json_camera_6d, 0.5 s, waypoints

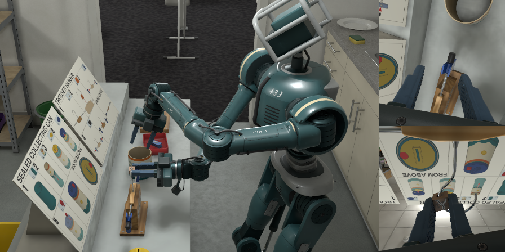R -176 143 1581, -100 0 0, 0 67 -74, 19. L -170 57 1697, -35 81 47, 94 30 17, 48. Base. Camera 1104, 1 -87 -49
{"right": {"position": [-0.176, 0.143, 1.581], "rotation": [0.004, 0.738, 0.675, 0.003, 0.675, -0.738], "gripper": 0.019}, "left": {"position": [-0.170, 0.057, 1.697], "rotation": [0.001, -0.498, 0.867, 0.937, 0.303, 0.173], "gripper": 0.048}, "base": [0.000, 0.000, 0.000]}

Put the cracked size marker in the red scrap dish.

{"right": {"position": [-0.175, 0.138, 1.567], "rotation": [0.005, 0.138, 0.990, -0.002, 0.990, -0.138], "gripper": 0.009}, "left": {"position": [-0.170, 0.057, 1.697], "rotation": [0.001, -0.498, 0.867, 0.937, 0.303, 0.173], "gripper": 0.047}, "base": [0.000, 0.000, 0.000]}
